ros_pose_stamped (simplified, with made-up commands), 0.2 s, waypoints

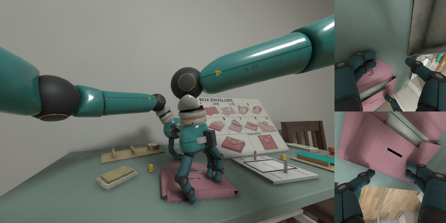R 468 -27 20, 8 -16 -98, 72 -67 17, 67, tips 0 -42 142, 12 42 143, -12 42 143. L 667 -2 32, 10 -55 -83, 23 -80 56, 63, tips 0 42 141, 12 -39 141, -12 -39 141. Base. Head 9 0. Camera 185 14 191, 99 15 0, 15 -99 0
right_pose: {position: {x: 0.4682, y: -0.0274, z: 0.0204}, orientation: {x: 0.914, y: 0.396, z: 0.006, w: 0.092}}
right_gripper: {position: 0.0669}
right_thumb: {thumb_x: 0.0000, thumb_y: -0.0422, thumb_z: 0.1416}
right_index: {index_x: 0.0115, index_y: 0.0417, index_z: 0.1428}
right_middle: {middle_x: -0.0115, middle_y: 0.0418, middle_z: 0.1430}
left_pose: {position: {x: 0.6671, y: -0.0023, z: 0.0320}, orientation: {x: 0.948, y: 0.124, z: 0.014, w: 0.292}}
left_gripper: {position: 0.0634}
left_thumb: {thumb_x: 0.0000, thumb_y: 0.0416, thumb_z: 0.1409}
left_index: {index_x: 0.0115, index_y: -0.0390, index_z: 0.1415}
left_middle: {middle_x: -0.0115, middle_y: -0.0388, middle_z: 0.1412}
base: {forward: 0.0000, left: 0.0000, turn_left: 0.000}
head: {pan: 0.155, tilt: 0.001}

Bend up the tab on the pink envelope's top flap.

right_pose: {position: {x: 0.4682, y: -0.0284, z: 0.0165}, orientation: {x: 0.914, y: 0.395, z: 0.004, w: 0.092}}
right_gripper: {position: 0.0682}
right_thumb: {thumb_x: 0.0000, thumb_y: -0.0438, thumb_z: 0.1419}
right_index: {index_x: 0.0115, index_y: 0.0419, index_z: 0.1431}
right_middle: {middle_x: -0.0115, middle_y: 0.0417, middle_z: 0.1430}
left_pose: {position: {x: 0.6592, y: -0.0035, z: 0.0310}, orientation: {x: 0.948, y: 0.124, z: 0.012, w: 0.293}}
left_gripper: {position: 0.0655}
left_thumb: {thumb_x: 0.0000, thumb_y: 0.0411, thumb_z: 0.1410}
left_index: {index_x: 0.0115, index_y: -0.0410, index_z: 0.1425}
left_middle: {middle_x: -0.0115, middle_y: -0.0411, middle_z: 0.1417}
base: {forward: 0.0001, left: 0.0000, turn_left: 0.000}
head: {pan: 0.153, tilt: 0.002}
